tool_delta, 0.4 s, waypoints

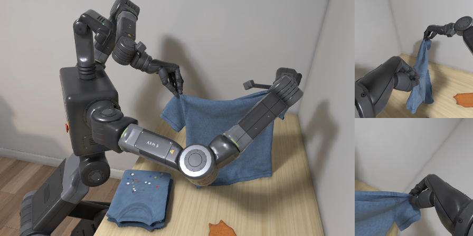R 353 418 841, 24 78 58, 30 -63 72, 0, tips 16 39 125, 22 51 126, 6 49 126, -13 47 121, -28 49 109. L 0 417 826, 42 82 -39, -83 17 -54, 0, tips 15 -36 125, 21 -49 125, 4 -47 126, -13 -47 122, -28 -49 109. Base. Camera 791, 0 54 84, 100 1 0

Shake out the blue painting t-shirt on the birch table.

R518505553503500500500t505539479i497478490m499488493r500500500l500500500 L447486515502495494500t505461480i498522489m501511493r500500500l500500500 B500500500
